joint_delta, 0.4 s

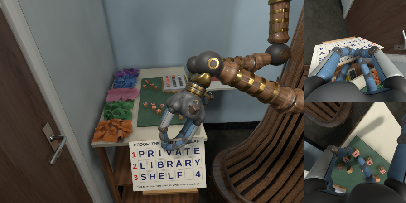R joints 58 -20 -70 103 -19 -96 12, 449 -24 830, 0 -1 -100, 100 -5 0, 28, tips 0 -24 178, 146 0 157, 0 24 179, -146 0 157. L joints -49 -11 49 125 -19 -88 -141, 588 403 1028, 48 43 -76, 58 49 65, 4, tips 0 12 175, 11 0 175, 0 -12 176, -11 -1 176. Torso joints 556. Base. Camera 575 835 1484, 9 -83 -55, -100 -6 -8

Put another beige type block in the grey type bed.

R499501503490502511502501t500500500i499500501m500501500r500500500 L500500499501499500500496t495478483i466482470m518538466r534515471 B500500500
